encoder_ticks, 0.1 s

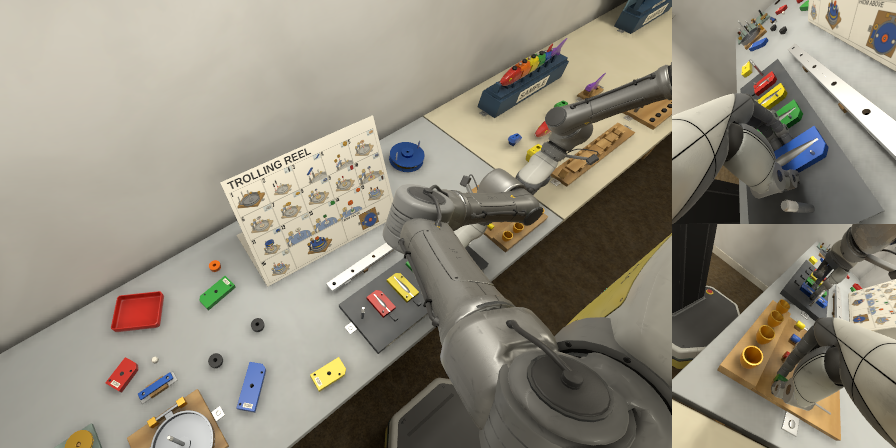R joints 50 80 -93 95 140 -39 -105, 423 -452 28, 0 0 -100, 0 100 0, 0, tips 17 40 134, 17 63 135, 7 49 68, -11 46 60. L joints 73 -11 -101 74 81 -102 -165, 432 -135 32, 0 0 -100, 2 -100 0, 34, tips 14 -24 134, 26 -75 135, 7 -75 135, -11 -47 60. Torso joints 865. Base. Camera 157 421 952, 47 -35 -81, -60 -80 -1
2615,2962,989,3131,3639,1600,849,0,17,40,134,17,63,135,7,49,68,-11,46,60,2874,1927,898,2885,2972,888,172,34,14,-24,134,26,-75,135,7,-75,135,-11,-47,60,865,0,0,2048

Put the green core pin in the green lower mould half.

2614,2962,989,3130,3639,1599,849,0,18,64,124,22,37,123,7,49,67,-11,46,60,2874,1929,899,2886,2971,891,171,20,13,-34,132,25,-71,134,7,-71,134,-11,-47,60,865,0,0,2048
